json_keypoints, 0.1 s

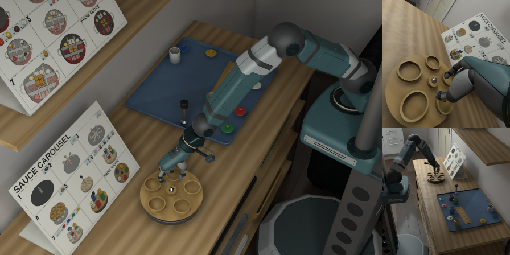R 409 513 90, 0 0 -100, 58 81 0, 26, tips 15 18 124, 14 76 125, 7 43 68. Base. Camera -294 1330 1473, 42 -55 -73, -79 -61 0
{"arm": {"points": [409.3, 512.9, 210.4, 395.8, 493.9, 90.5, 422.7, 531.3, 90.4], "thumb": [14.9, 18.2, 124.3], "index": [14.5, 75.7, 125.0], "middle": [6.7, 42.8, 68.4]}, "base": [0.0, 0.0, 0.000]}

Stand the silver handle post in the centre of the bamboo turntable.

{"arm": {"points": [433.2, 472.7, 234.2, 418.5, 454.5, 114.3, 447.8, 490.1, 114.2], "thumb": [15.0, 17.2, 124.3], "index": [14.5, 75.2, 125.0], "middle": [6.7, 43.2, 73.2]}, "base": [0.3, 0.0, 0.000]}
